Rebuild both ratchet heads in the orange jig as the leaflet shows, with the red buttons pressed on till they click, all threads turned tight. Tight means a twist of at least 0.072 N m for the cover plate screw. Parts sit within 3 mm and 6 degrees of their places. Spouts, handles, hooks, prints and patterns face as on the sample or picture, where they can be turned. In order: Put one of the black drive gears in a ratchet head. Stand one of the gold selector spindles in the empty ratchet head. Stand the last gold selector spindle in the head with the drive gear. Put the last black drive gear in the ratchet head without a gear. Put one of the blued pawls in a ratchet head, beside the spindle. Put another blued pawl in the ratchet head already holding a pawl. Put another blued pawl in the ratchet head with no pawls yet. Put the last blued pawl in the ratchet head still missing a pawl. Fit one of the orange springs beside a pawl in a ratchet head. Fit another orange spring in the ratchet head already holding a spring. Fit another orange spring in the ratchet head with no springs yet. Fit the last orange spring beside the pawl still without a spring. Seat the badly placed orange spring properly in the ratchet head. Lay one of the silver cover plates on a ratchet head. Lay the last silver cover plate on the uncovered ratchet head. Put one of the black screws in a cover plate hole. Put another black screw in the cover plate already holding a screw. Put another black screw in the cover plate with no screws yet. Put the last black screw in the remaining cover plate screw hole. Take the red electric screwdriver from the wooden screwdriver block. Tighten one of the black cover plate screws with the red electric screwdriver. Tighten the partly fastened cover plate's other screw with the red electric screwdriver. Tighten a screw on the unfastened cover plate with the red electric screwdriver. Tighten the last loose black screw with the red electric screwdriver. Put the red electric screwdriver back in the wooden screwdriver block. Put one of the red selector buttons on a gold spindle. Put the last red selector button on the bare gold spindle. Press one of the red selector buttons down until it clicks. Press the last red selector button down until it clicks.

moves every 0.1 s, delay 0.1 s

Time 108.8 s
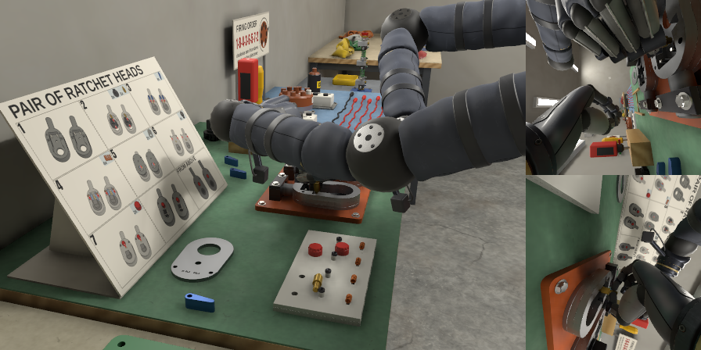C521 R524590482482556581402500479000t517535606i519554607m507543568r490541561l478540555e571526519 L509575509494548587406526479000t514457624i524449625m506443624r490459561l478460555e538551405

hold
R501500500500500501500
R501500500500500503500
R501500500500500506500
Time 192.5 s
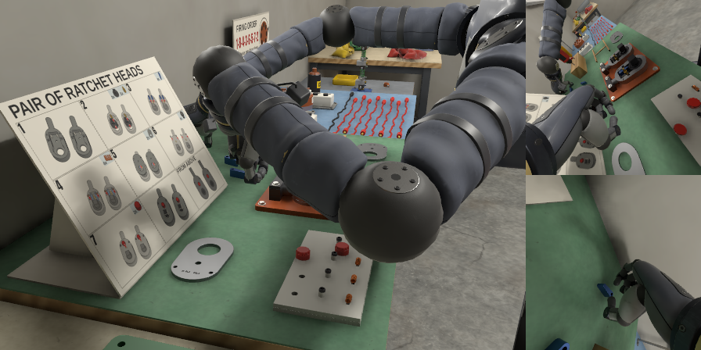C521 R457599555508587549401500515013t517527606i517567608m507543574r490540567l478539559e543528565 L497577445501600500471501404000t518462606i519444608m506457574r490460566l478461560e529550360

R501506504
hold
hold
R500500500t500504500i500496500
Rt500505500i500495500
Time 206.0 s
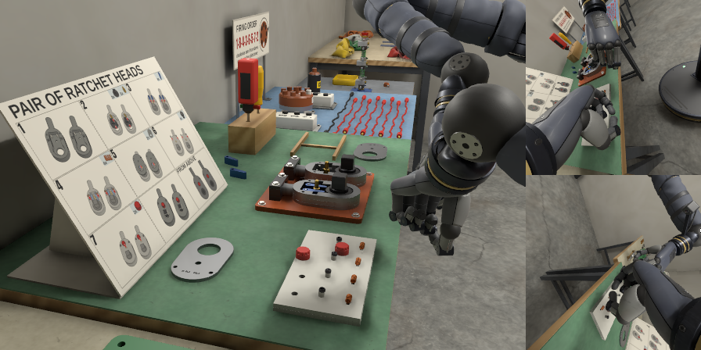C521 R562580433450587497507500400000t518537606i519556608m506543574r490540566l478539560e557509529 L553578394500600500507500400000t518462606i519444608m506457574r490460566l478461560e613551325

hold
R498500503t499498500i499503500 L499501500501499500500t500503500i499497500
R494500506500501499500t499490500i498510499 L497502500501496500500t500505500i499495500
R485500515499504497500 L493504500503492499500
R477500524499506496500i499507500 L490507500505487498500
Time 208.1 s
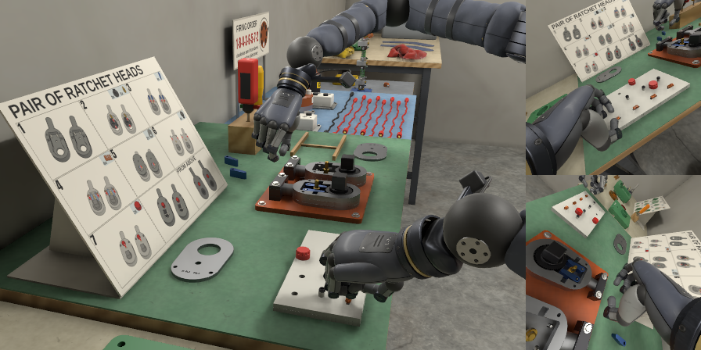C521 R503586496487599503459497409013t517528606i517567608m506543574r490540566l478539560e575518566 L528595396493593537590522462004t518467606i518439608m506457574r490460566l478461560e621560326

R466517535498508495500
R467518534499508495500 L500500500500499500500
R469516533499507495500
R473514528499506495500
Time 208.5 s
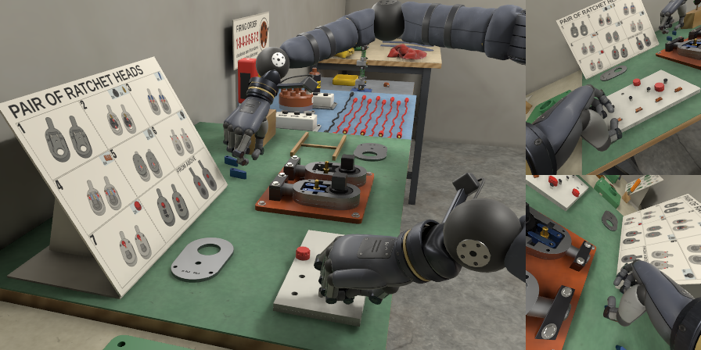C521 R489593511496600501449499414013t517528606i517567608m506543574r490540566l478539560e570526561 L527596396492592538591523466004t518467606i518439608m506457574r490460566l478461560e621560326

R482509519500505497500 L500500500
R491504510
R497501504500501500500
R499500501
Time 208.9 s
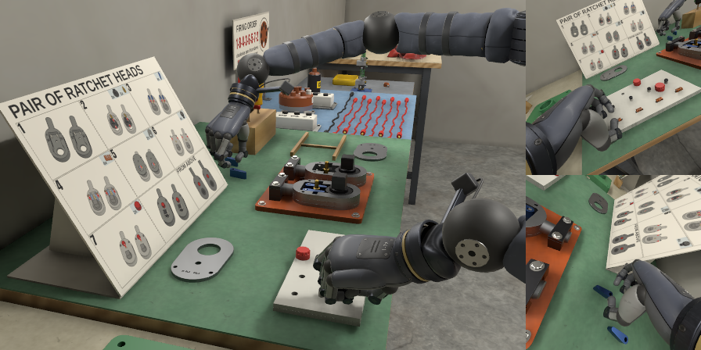C521 R483597518500600500445500417013t517528606i517567608m506543574r490540566l478539560e567530558 L527596396492592538591523466004t518467606i518439608m506457574r490460566l478461560e621560326

hold
hold
R501502499
R502504499
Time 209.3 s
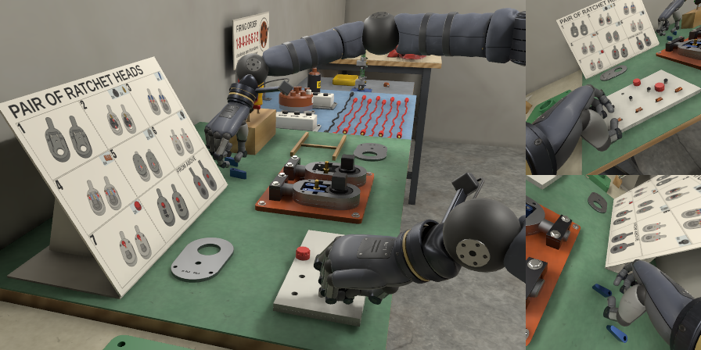C521 R482597518500600500445500417013t517528606i517567608m506543574r490540566l478539560e567530558 L527596396492592538591523466004t518467606i518439608m506457574r490460566l478461560e621560326

R501508499
R500511500
R500510500
R500505500
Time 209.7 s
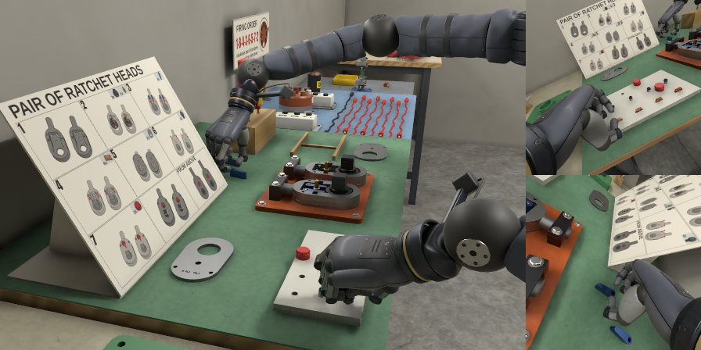C521 R483601518500600500445500417013t517528606i517567608m506543574r490540566l478539560e567532557 L527596396492592538591523466004t518467606i518439608m506457574r490460566l478461560e621560326

R500502500
hold
hold
Rt501504500i501496500
Rt501505500i501495500
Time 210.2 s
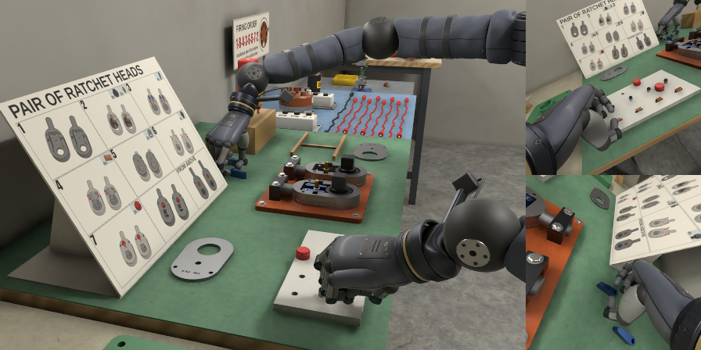C521 R483602518500600500445500417012t517528606i517567608m506543574r490540566l478539560e567533557 L527596396492592538591523466004t518467606i518439608m506457574r490460566l478461560e621560326

Ri500495500
Ri500495500
Ri501495500
Rt500501500i501495500
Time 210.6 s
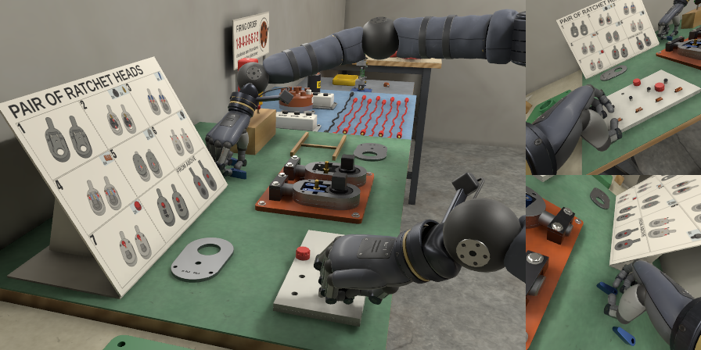C521 R483602518500600500445500417004t518533606i518561608m506543574r490540566l478539560e567533557 L527596396492592538591523466004t518467606i518439608m506457574r490460566l478461560e621560326

Rt500502500i501494500
Rt500500499i500499499l501500499
Rt500503498i500497497m500500499r500500498l501500498
Rt501506497i501495496m500500497r500500497l501500497
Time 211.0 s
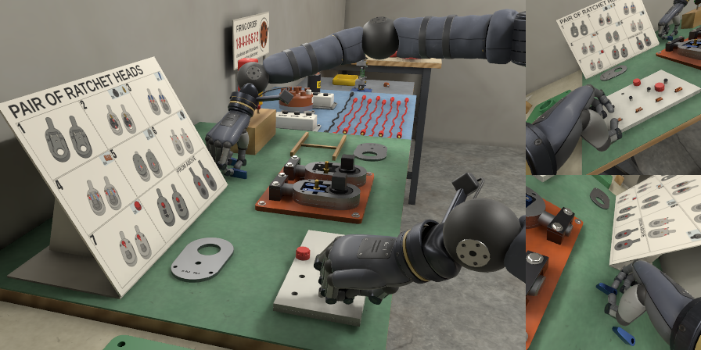C521 R483602518500600500445500417003t518532606i519557608m506543574r490540566l479539560e567533557 L527596396492592538591523466004t518467606i518439608m506457574r490460566l478461560e621560326

Rt500507497i501493496r500500497
Rt500507497i501492496m500500497r500500497l501500497
Rt500507497m500500497r500500497
R501497500t500506497m500500497r500500497l500500498
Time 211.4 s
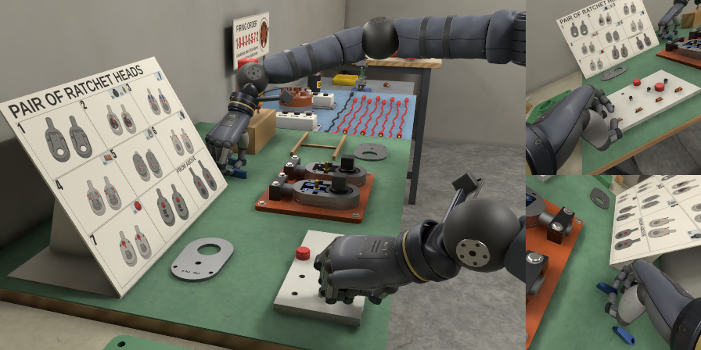C521 R483602518500600500445500417002t518534606i518557608m506543571r490540563l479539556e567533557 L527596396492592538591523466004t518467606i518439608m506457574r490460566l478461560e621560326

R503494499500499500500t500504499i501495498m500500497r500500497l500500498
R511487497500498501500t500503499i501496498m500500497l500500498e507485511
R521479494500496500500m500500497r500501498l500501498e512481518
R529471492500495500500i501495497m500501498e517480522
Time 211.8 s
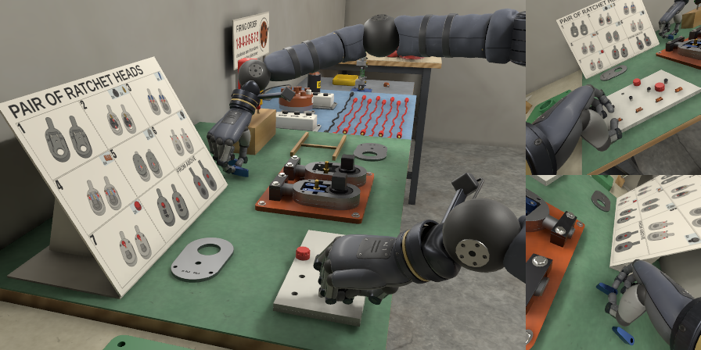C521 R486598517500600500446500416002t518534606i518557608m506544567r490540559l479539554e570528561 L527596396492592538591523466004t518467606i518439608m506457574r490460566l478461560e621560326

R535469490500494500500m500501498l500501499e520479523
R538469490500493500500r499501499l500501499
R540472489500492499500t501505498i501494497r499501498
R542479488500492499500t501505497i501493496m500500499l500501499
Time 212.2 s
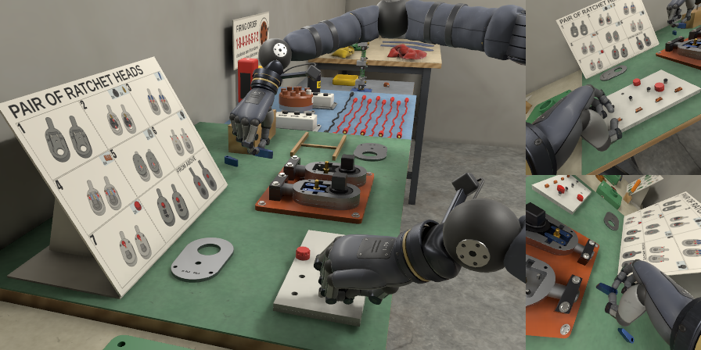C521 R501585513499600500454500411002t518534606i518557608m506545564r490541558l479541552e579520571 L527596396492592538591523466004t518467606i518439608m506457574r490460566l478461560e621560326

R544489487500492499500t501506497r500501498l500501499e521492517
R544503487500492499500t501507496i502492495m500500499e519497515
R542514488500492500500r500501499e515504512
R533522491500494499500e511507509
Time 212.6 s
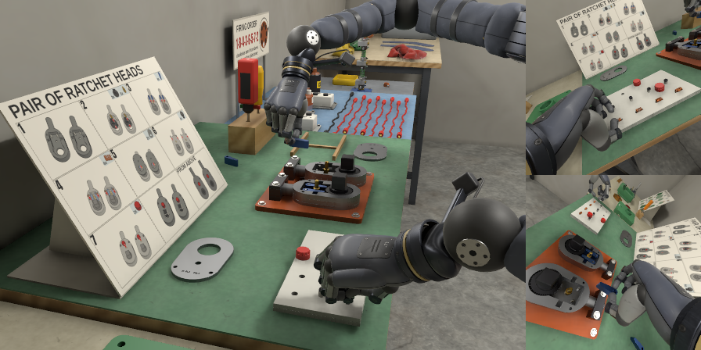C521 R522584507499600501467500406002t518534606i519557608m506545563r490542556l478542551e588519578 L527596396492592538591523466004t518467606i518439608m506457574r490460566l478461560e621560326

R523524494499496499500t500505498i501494497m500501499e506508505
R512520497499497499500t500503499i500496498
R504512499m500500501r500500501
Rl501499501
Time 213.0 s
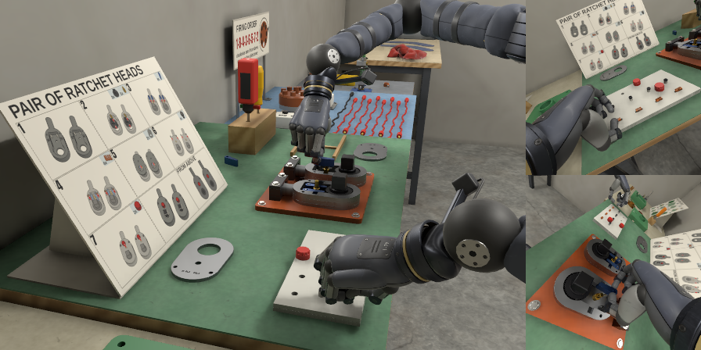C521 R528592505500600500471500404003t518534606i519557608m506545563r490543556l478542551e589522579 L527596396492592538591523466004t518467606i518439608m506457574r490460566l478461560e621560326

R500501500m500499502
hold
Ri501495497
hold
R500501500500500499500t500504498m500500499
R500502500499500498500
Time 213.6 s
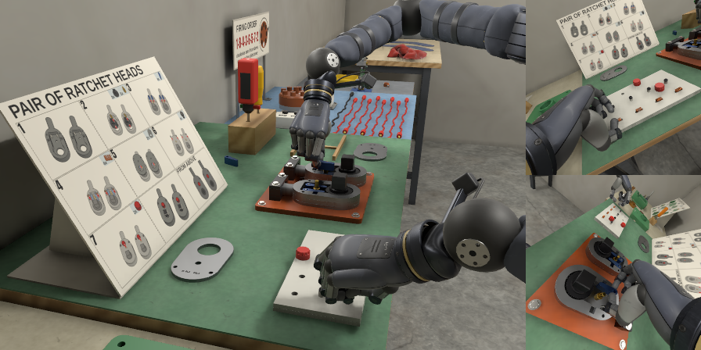C521 R528593505501600500471500404002t518534606i519557608m506544564r490543557l479541552e589522579 L527596396492592538591523466004t518467606i518439608m506457574r490460566l478461560e621560326

R500503500r500500499l500501499
R500504500499500499500m500501499
R500504500
R500503500
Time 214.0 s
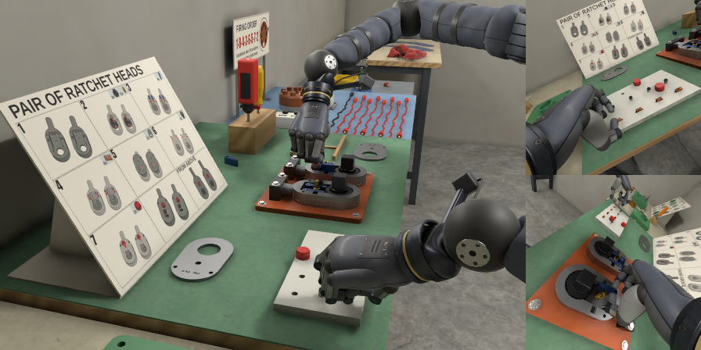C521 R528594505503600498471499404002t518534606i518557608m506545563r490542556l478542551e588523578 L527596396492592538591523466004t518467606i518439608m506457574r490460566l478461560e621560326

hold
hold
hold
Rt500502499i500497499
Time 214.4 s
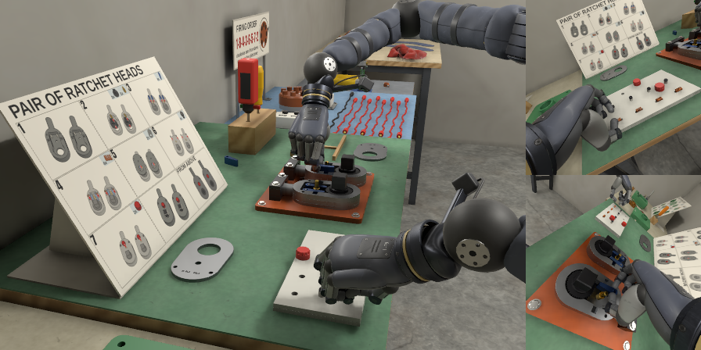C521 R528595505503600498471499404003t518534606i518557608m506545563r490542556l478542551e588523578 L527596396492592538591523466004t518467606i518439608m506457574r490460566l478461560e621560326

Rt501500500i500499500
Rt500498500i500502500
Rt500496501i500503500
Rt500496500i500503499
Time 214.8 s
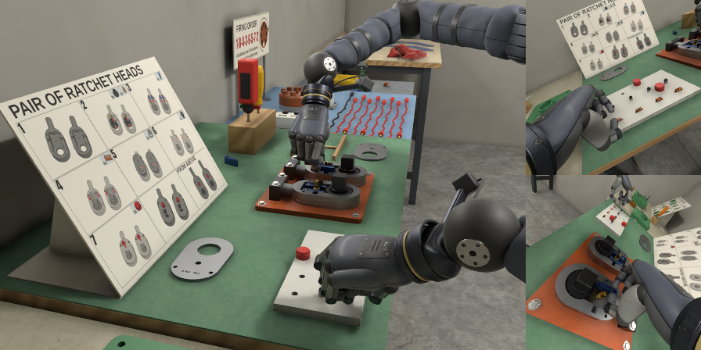C521 R528595505503600498471499404006t518532607i518559609m506545563r490542556l478542551e588523578 L527596396492592538591523466004t518467606i518439608m506457574r490460566l478461560e621560326

Rt500498500i500504500m500499502r500499501l500499501
Rt499501499m500499505r500499504l500500503
Rt499502500i499502500m500498507l501498505
Rm500499507r500499507l500499503
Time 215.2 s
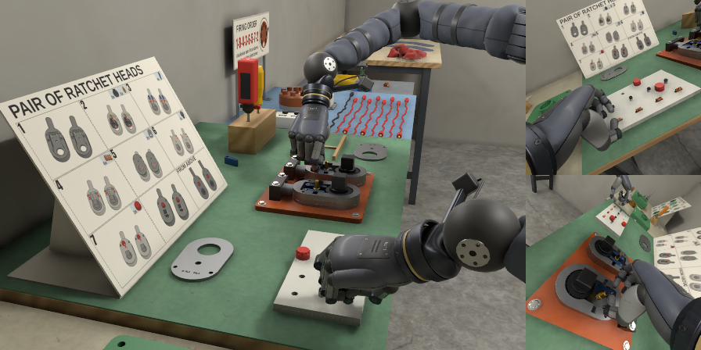C521 R528594505503600498471499404008t518531606i518563609m506544568r490541560l478541554e588523578 L527596396492592538591523466004t518467606i518439608m506457574r490460566l478461560e621560326

Ri500500499m500500506l501498504
R501499500m500500502r500499505
R501496500m500500502r500500502l501499503
R500494500r500500501l500500502
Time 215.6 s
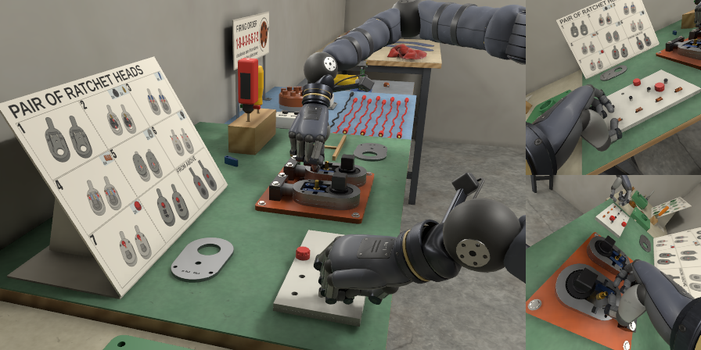C521 R528594505503600498471499404007t517531607i518563608m506543573r490540566l479539558e588523579 L527596396492592538591523466004t518467606i518439608m506457574r490460566l478461560e621560326

R500493500
R500495500l500500501
hold
hold
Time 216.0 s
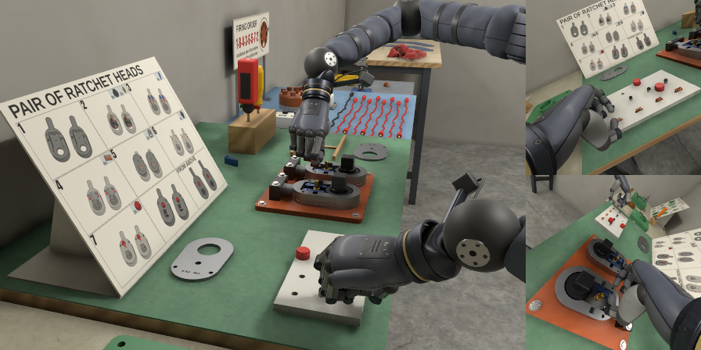C521 R528592505503600498471499404007t517532607i518563608m506543574r490540566l479539559e589522579 L527596396492592538591523466004t518467606i518439608m506457574r490460566l478461560e621560326

Rt500504500i500496500
Rt500505500i500495500
hold
Ri500496500
Ri500497500
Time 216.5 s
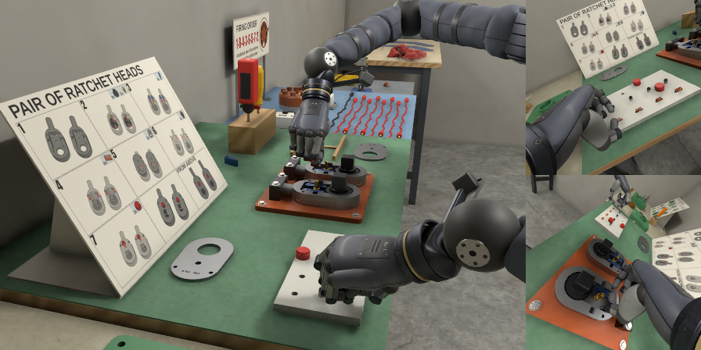C521 R528592505503600498471499404000t518536607i518558608m506543574r490540566l479539559e589522579 L527596396492592538591523466004t518467606i518439608m506457574r490460566l478461560e621560326

Rt500501500
Rt500498499
Rt501501498i501496498m500500499r500500499l500500499
Rt500499499i500499499m500500501r500500501l501500500
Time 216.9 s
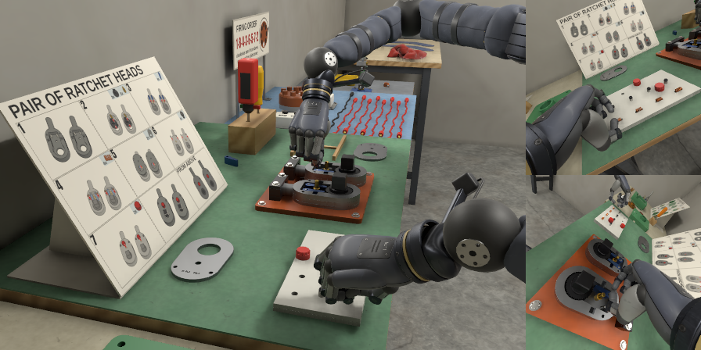C521 R528592505503600498471499404000t518536606i519556608m506543573r490540566l479539559e589522579 L527596396492592538591523466004t518467606i518439608m506457574r490460566l478461560e621560326

R500503500t500503499i500497499m500500499r500500499l500500499
R499506500t500501501i500502501m500501501r500500501l500500501
R499507500t500501500i500499500r499500500l500501500
R499506500t500495501i499507501r500500501l500500501
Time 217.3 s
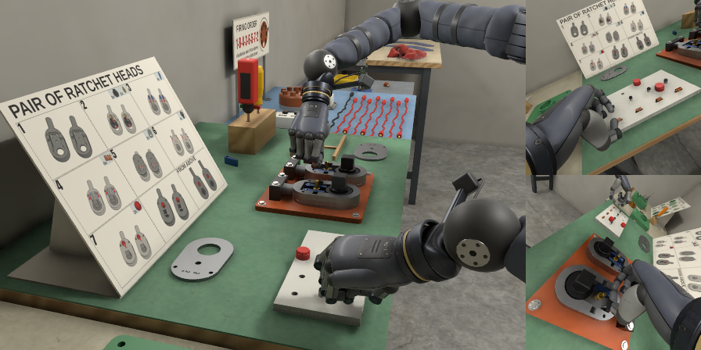C521 R528594505503600498471499404000t518538606i519555607m507544574r490540566l479539559e588523578 L527596396492592538591523466004t518467606i518439608m506457574r490460566l478461560e621560326

R499498501t499489501i498512501
R497488502500501500500i499511500
R489480508501503502500i499506500e501490500
R479477515502506504500t500498500
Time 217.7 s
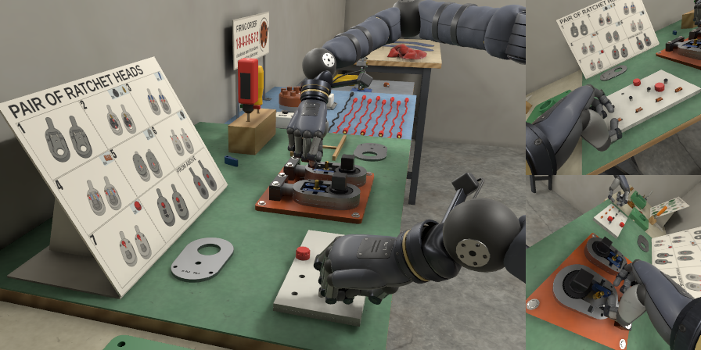C521 R525590506502600499469499405013t517528607i518566608m507544574r490540566l479539560e589521579 L527596396492592538591523466004t518467606i518439608m506457574r490460566l478461560e621560326

R469477521503509505500
R462479526504511505500
R459484528504512506500
R458492527504512507500e492494493
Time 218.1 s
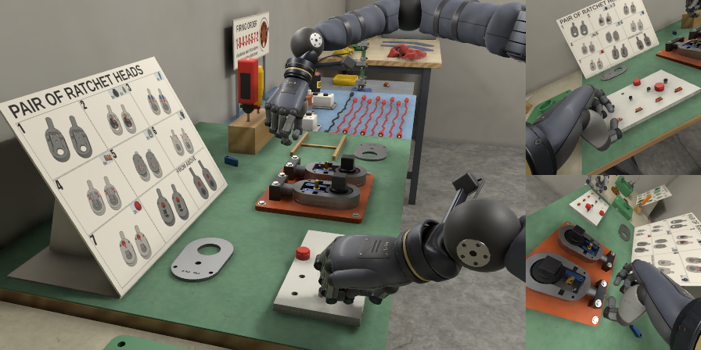C521 R508581519493600505453501412013t517527607i517566608m507544574r490540566l479539560e588518578 L527596396492592538591523466004t518467606i518439608m506457574r490460566l478461560e621560326

R457500528504512507500e489496491
R457505528504512507500
R460516527504512506500
R462525525504511506500
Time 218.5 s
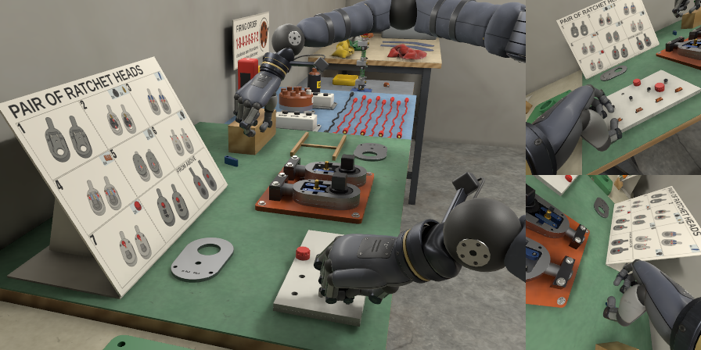C521 R492584529486598511440501420013t517527607i517566608m507544574r490540566l479539560e582519573 L527596396492592538591523466004t518467606i518439608m506457574r490460566l478461560e621560326

R466530523504510506500
R471530519504508505500
R482523512503505503500
R492513505501503502500e493505494
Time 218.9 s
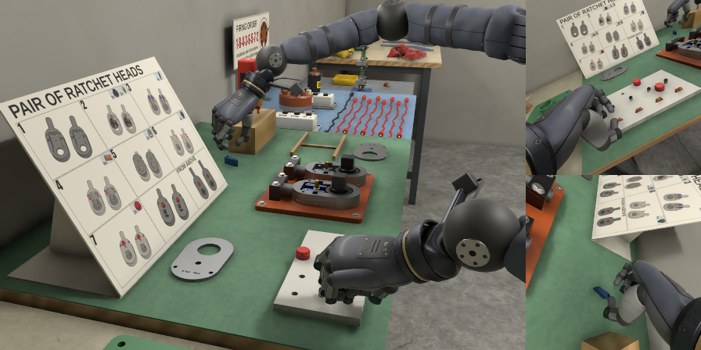C521 R479596538482597518430501428013t517527607i517566608m507544574r490540566l479539560e576525568 L527596396492592538591523466004t518467606i518439608m506457574r490460566l478461560e621560326

R498505502e499498498
Re498499499
hold
hold
